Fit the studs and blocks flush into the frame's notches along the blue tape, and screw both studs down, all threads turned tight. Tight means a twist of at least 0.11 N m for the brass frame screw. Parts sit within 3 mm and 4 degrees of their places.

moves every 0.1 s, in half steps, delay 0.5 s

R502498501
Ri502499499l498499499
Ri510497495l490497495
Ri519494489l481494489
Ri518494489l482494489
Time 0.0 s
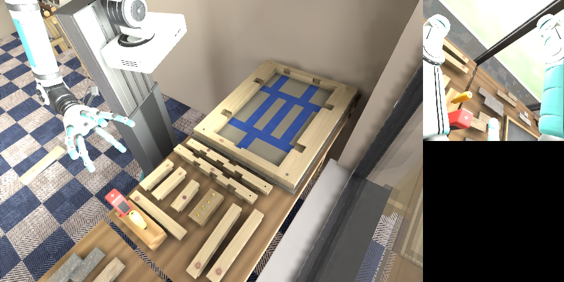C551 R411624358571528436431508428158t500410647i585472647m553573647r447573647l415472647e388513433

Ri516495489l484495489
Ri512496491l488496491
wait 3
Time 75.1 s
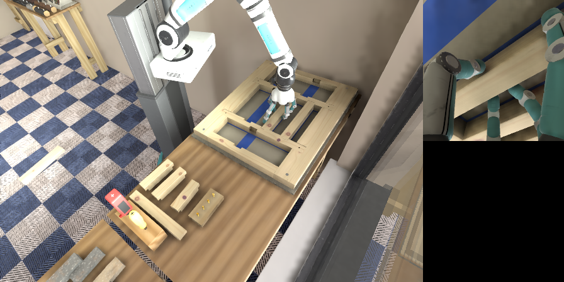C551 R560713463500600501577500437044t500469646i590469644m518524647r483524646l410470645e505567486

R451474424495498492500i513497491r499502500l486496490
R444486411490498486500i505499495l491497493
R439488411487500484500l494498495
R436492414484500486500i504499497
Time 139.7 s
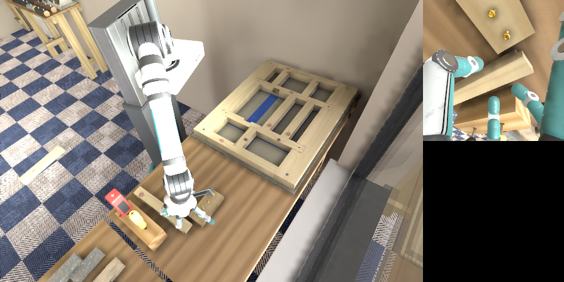C551 R450704341482598510439496421054t500465646i611464631m520528646r480528646l387463629e444585417

R455506490
R479504494
R492500499499500502500
hold
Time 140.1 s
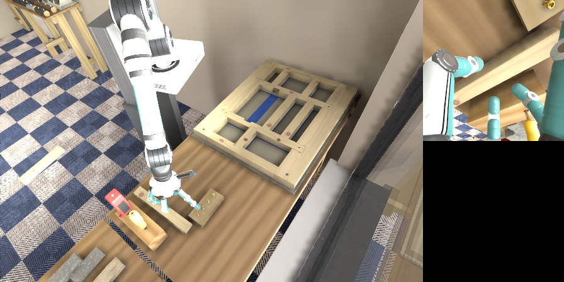C551 R435702352489599490441485421054t500465646i611464631m521528646r480529646l387463629e437567428

R501496503
hold
hold
hold
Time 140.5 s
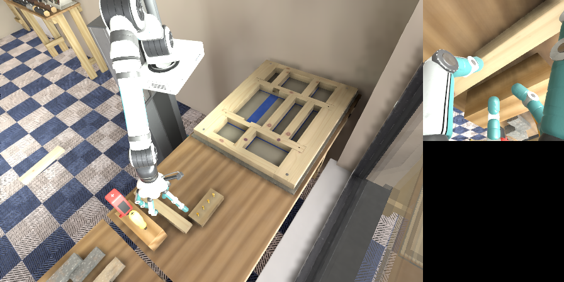C551 R426703350490599486441483421054t500465646i611464631m521528646r480529646l387463629e431567428

R501500503
hold
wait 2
R499506502
R499516502
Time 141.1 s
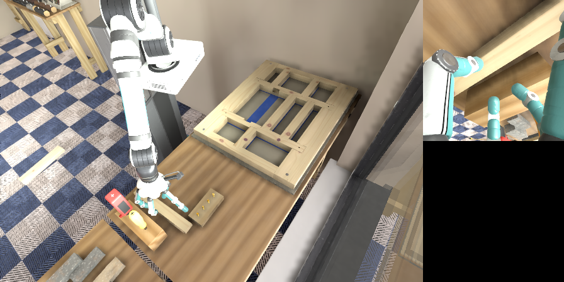C551 R426703350490598486441483421054t500465646i611464631m521528646r480529646l387463629e431567428

R499528502
R499534502
R499538502
R499534502
R500528504
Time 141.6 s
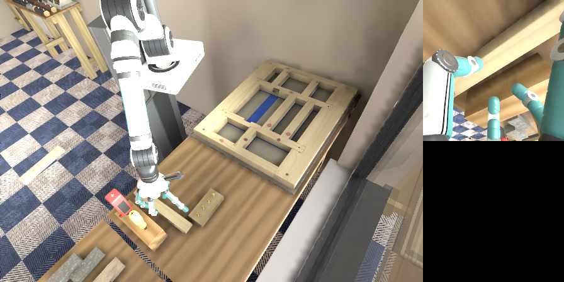C551 R427704350490598486441483421054t500465646i611464631m521528646r480529646l387463629e431567428

R501520503
hold
R499500502
R499498502t500501500i502499498m499499500r500499500
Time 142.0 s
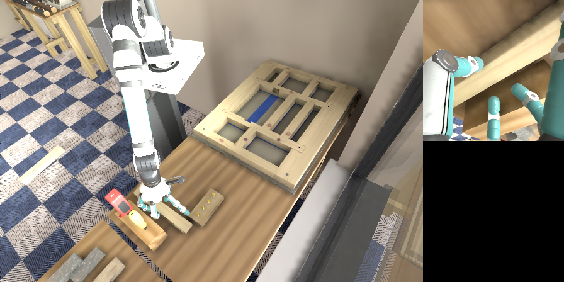C551 R427710350490598486441483421054t500465646i611464631m521528646r480529646l387463629e431572424

Rt500505500m497496500r502497500
hold
Rt500505500m497496500r502497500
Rt500505500m497496500r502497500
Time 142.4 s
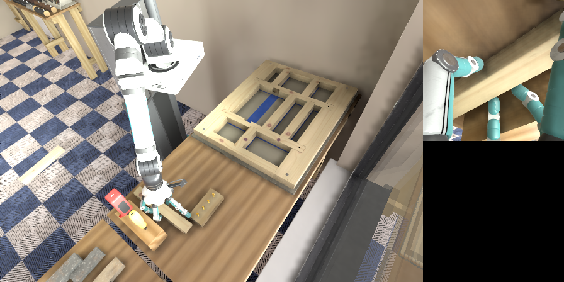C551 R427716350490598486441483421054t500465646i611464631m521528646r480529646l387463629e431574422

Rt500504500m497496500r502497500
Rt500499500m500499500r502497500
Rt500499500m501500500r501499501
Rt500510496i500500499m495493496r504495497l502501502
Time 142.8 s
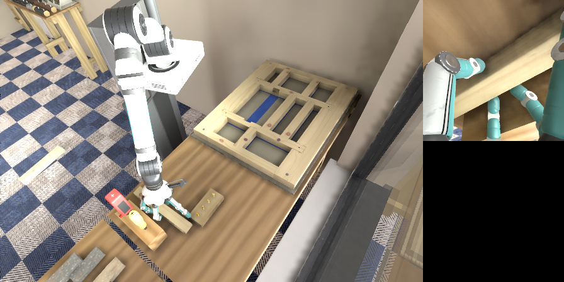C551 R427716350490598486441483421048t500469646i611464631m519526647r481527646l387463629e431575422

Rt500519491i498501502m490486492r508488493l505502505
Rt500525487i495502504m487481489r512483490l506502505
Ri494502505r510484491l506502505
Ri494502505m491483491l506502505
Ri494502505r507485492l506502505
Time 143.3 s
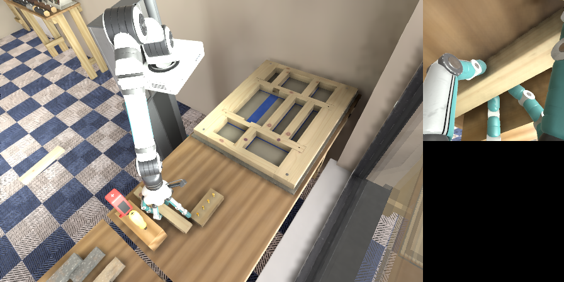C551 R427716350490598486441483421043t500471647i611464631m517524647r483524647l387463629e431574422

Rm493482491l506502504
R499496502r506484492l506502504
R499486502l507502504
R499472502l507502504
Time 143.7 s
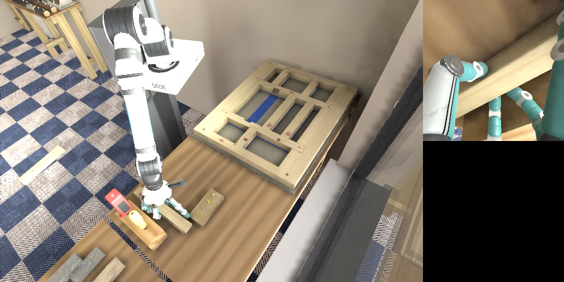C551 R427716350490598486441483421036t500474646i605466636m513522645r486522645l393466634e431575422

R499448502l507502504
R504428508500498500500m494482491l506502503
R523430530500496500500
R546446554502490501500m494481491r505484492l503501501
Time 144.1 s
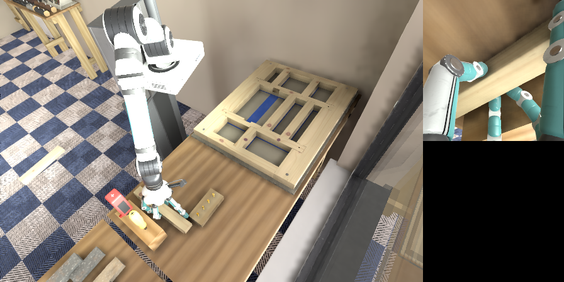C551 R427716350490598486441483421036t500474646i600468640m513522645r486522645l400468640e431575422

R563464571504482501500
R569476577506474500500
R570484582506468500500
R570488582506466500500t500523487m495481491r504484493
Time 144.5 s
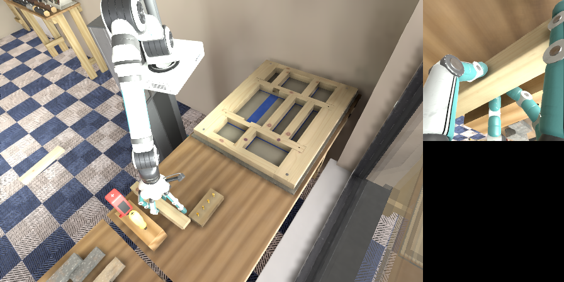C551 R427705351490598486442482420036t500474646i600468640m513522645r486522645l408471644e431568427

R572490582506466500500
R572490582506466500500
R570490582504464500500
R571492580504464500500r503483493
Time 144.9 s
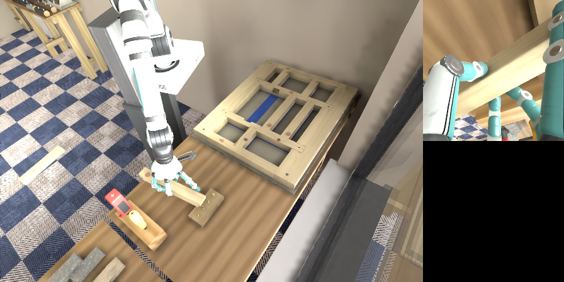C551 R439698364491599487452484414036t500474646i600468640m514522645r486522645l410471645e436558437

R571494580504464500500
R570494582506464500500
R570494582504464500500
R570494582504466500500
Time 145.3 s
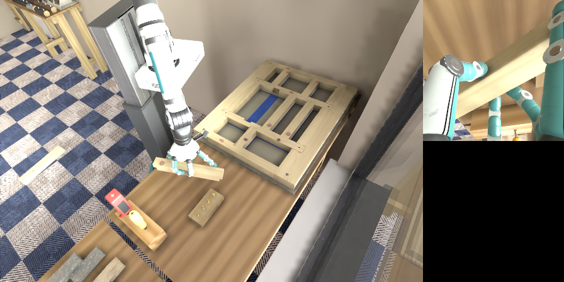C551 R457696383493599489479488403036t500473646i600468640m514522645r486522645l410471645e443552446

R571494580505466498500m496481491r502483493
R571496580505464498500
R571496580505464498500
R571496580503464497500
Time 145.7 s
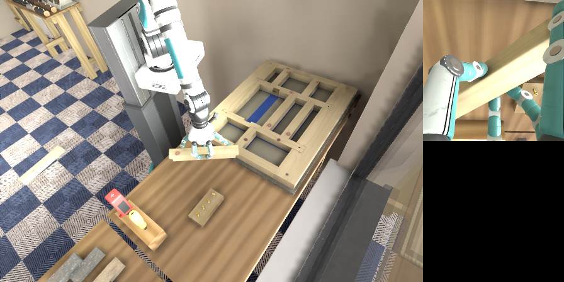C551 R472695400496599491506491401036t500473646i600468640m514521645r486522645l410471645e448548455

R571498580503464497500
R571498580503466497500m497481492r501483494
R571498578503466499500
R571496578503464497500
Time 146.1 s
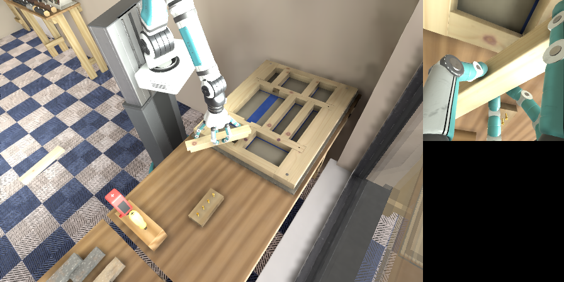C551 R488694418498600492532493406036t500473646i600468640m514521645r486522645l410471645e454546463

R573498580503466497500
R571498578503470497500
R563498571503476499500
R553498558503484499500
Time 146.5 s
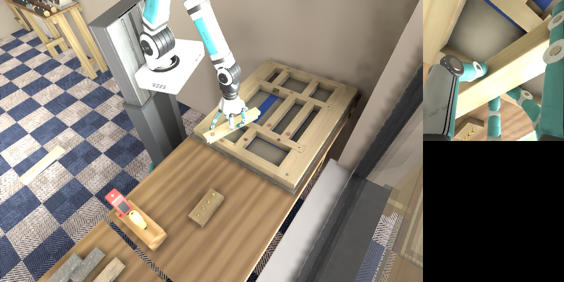C551 R501694433501600494553494415036t500473646i600468640m514521645r486522645l410471645e459545470

R538496542t500524486m498480492r500483493
R524496526501498498500
R510498512501498498500
hold
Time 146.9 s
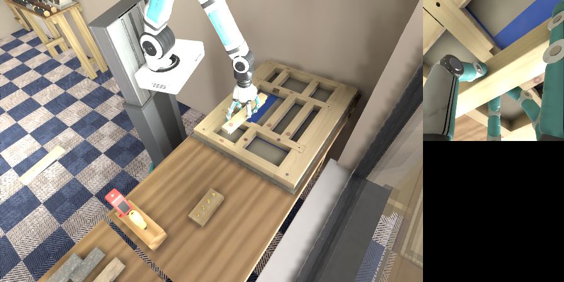C551 R519694452503600496574495433036t500473646i600468640m514521645r486522645l410471645e465546477

hold
hold
hold
Rm499481492r499483494
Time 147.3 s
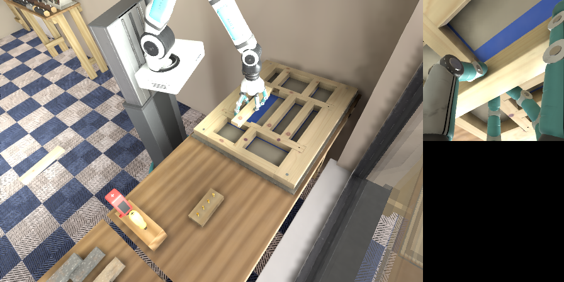C551 R527694461504600496577495437036t500473646i600468640m514521646r486522645l410471645e470547481

R497496497
hold
R497498497
hold
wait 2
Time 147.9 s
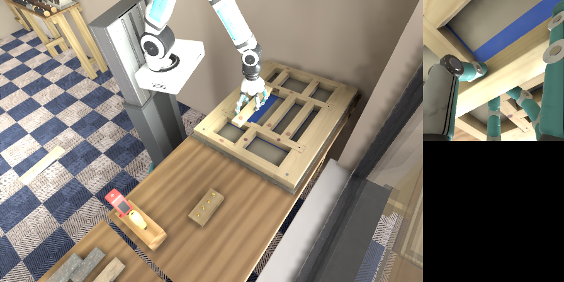C551 R527694461504600497578495437036t500473646i600468640m514521646r486521645l410471645e470548481

Rm500480492r499483494 B501504500
B505516500
B510532500
B513543500
B513545500
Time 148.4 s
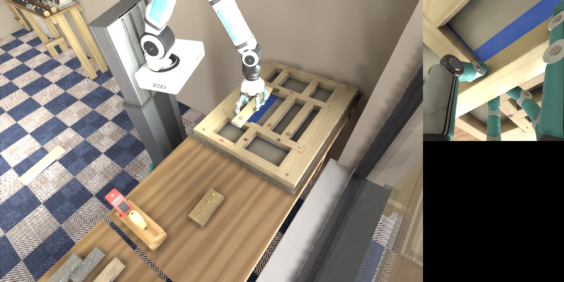C551 R527694460504600497577495437036t500473646i600468640m514521646r485521645l410471645e470548481

B511538499
B507523499
Rt500525485m501481492r497483494
hold
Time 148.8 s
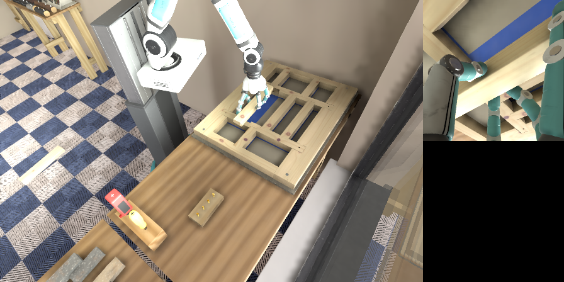C551 R529694463504600497577495437036t500473646i600468640m514521646r485521645l410471645e474548486

hold
hold
hold
hold
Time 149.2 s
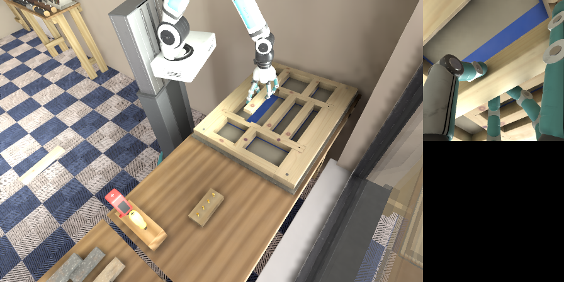C551 R542695479504600496577495437036t500473646i600468640m514521646r486521645l410471645e484548499

hold
hold
R498510499
R497522501
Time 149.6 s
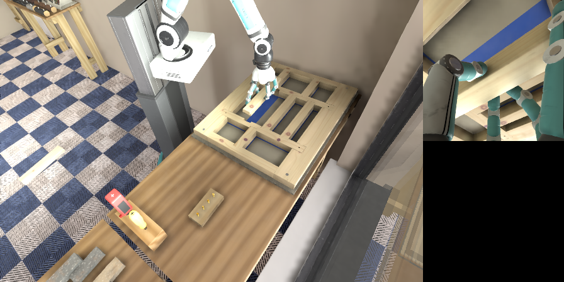C551 R541694478504600497577495437036t500473646i600468640m514521646r485521645l410471645e484548498

R497526501
R497524501
R498514499m502481493r496483494
hold
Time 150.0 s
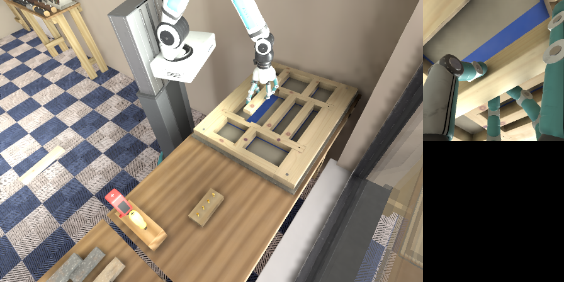C551 R541694478504600497577495437036t500473646i600468640m514521646r485521645l410471645e484548499

hold
hold
R498500499499500497500
R497502501498500495500
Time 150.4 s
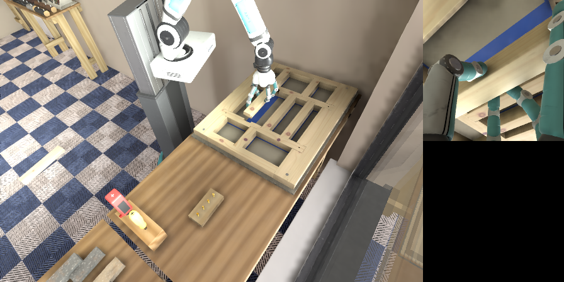C551 R541700478504600497577495437036t500473646i600468640m514521646r485521645l410471645e489550497

R496504500498500495500
R496504500496500494500
R498506499495502496500
R497504501497502497500
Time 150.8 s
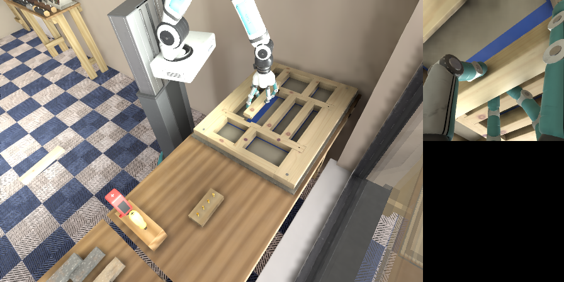C551 R541701478504600496577495437036t500473646i600468640m515521646r485521645l410471645e489551497

R498504499499500497500
R496504499
R496508499
R498514499t500526485m503481493r495484495
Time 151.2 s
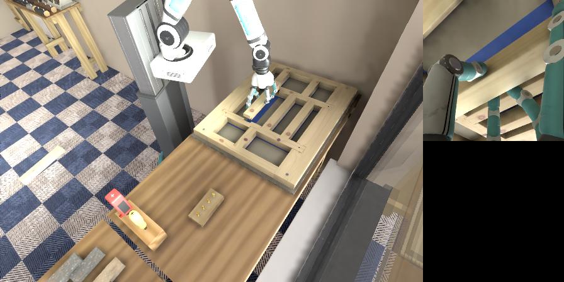C551 R541702479508599494577490437036t500473646i600468640m515521646r485521645l410471645e489551498

R498518499
R498518499
R499512497
R499506497
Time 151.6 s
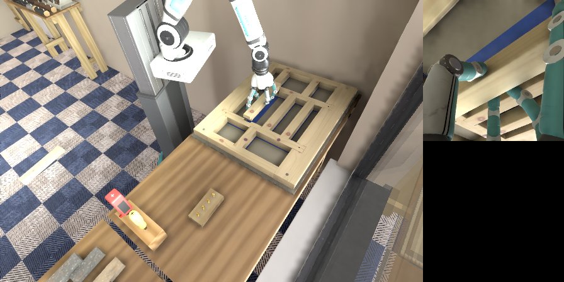C551 R541704479509599493577488437036t500473646i600468640m515521646r485521645l410471645e490551498

R498502499
R497500503
hold
R496498500
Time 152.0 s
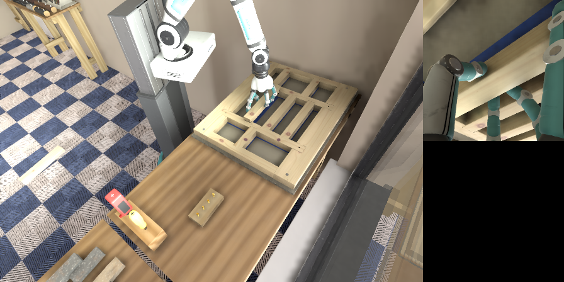C551 R541708479509599493577488437036t500473646i600468640m515521646r485521646l410471645e493553497

R494500498
R495500496
R497500497
R501498498
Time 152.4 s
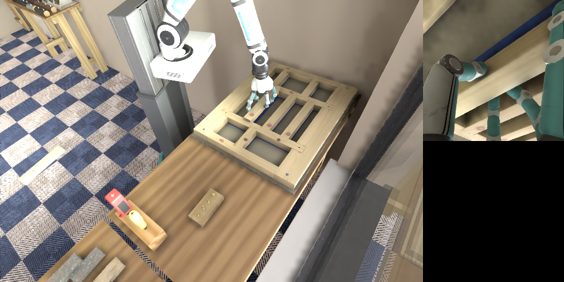C551 R541709479509599493577488437036t500473646i600468640m515521646r485521646l410471645e494554496

hold
R500500500t500526484m504481493
R497500501
hold
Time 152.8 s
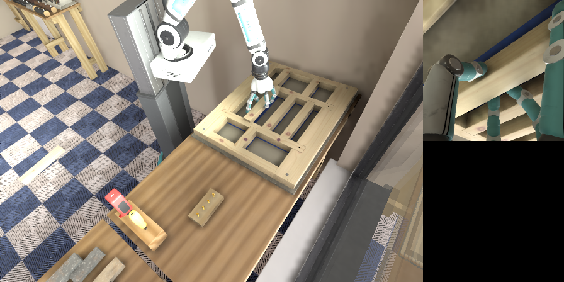C551 R541709479509599493577488437036t500473646i600468640m515521646r485521646l410471645e494554496

R496498499
hold
hold
hold
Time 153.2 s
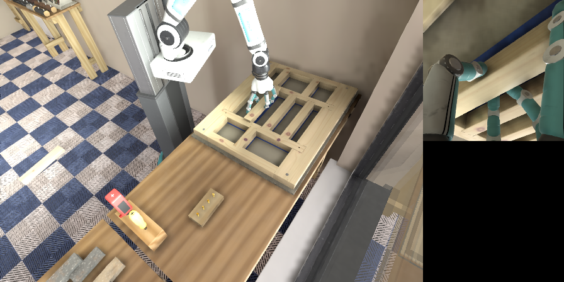C551 R541710479509599493577488437036t500473646i600468640m515521646r485521646l410471645e495555496

R498502499r494483495
R498508499
R498510499
R498510499
R498510499
R498510499t500520489m500487495r500489496
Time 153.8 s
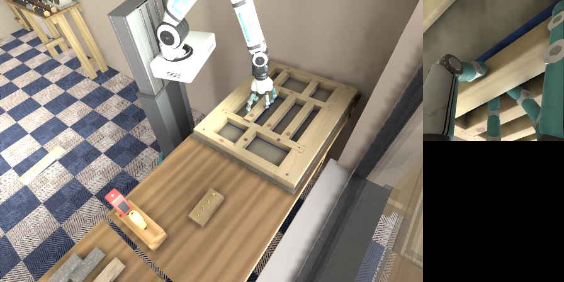C551 R541710479509599493577488437036t500473646i600468640m515521646r485521646l410471645e495555496

Rt500507497m501495499r499496499
Rt500499500m501500500r500501500
Rm501500500
Rm501500500r499500500
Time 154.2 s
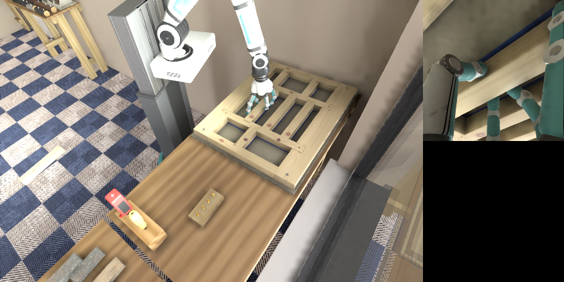C551 R541713479509599493577488437036t500473646i600468640m515521646r484521646l410471645e497557495

Rt500499500m501500500r499500500
Rt500498500m502502500r498501500
Rr497502500
hold
Rr499501500
